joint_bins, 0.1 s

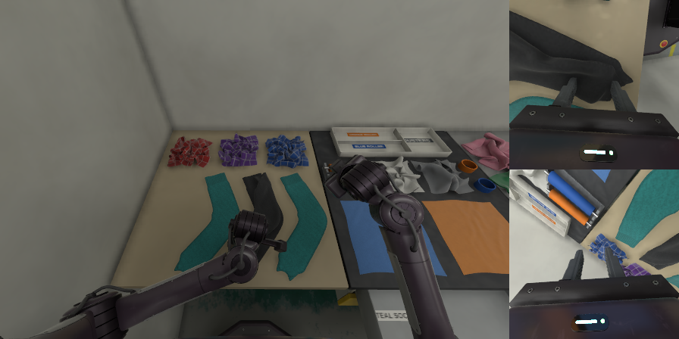R joints 0 18 -2 125 -29 -80 -1, 536 -243 987, 69 -12 -71, -43 73 -54, 36. L joints 19 17 -68 105 54 -112 86, 356 38 818, 4 14 -99, -96 27 0, 58. Torso joints 757. Base. Head 0 49. Camera 132 -1 1466, 66 0 -75, 0 -100 0

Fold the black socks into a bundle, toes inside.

128 128 128 128 128 128 128 83 128 128 128 129 128 128 128 134 128 128 128 128 128 128
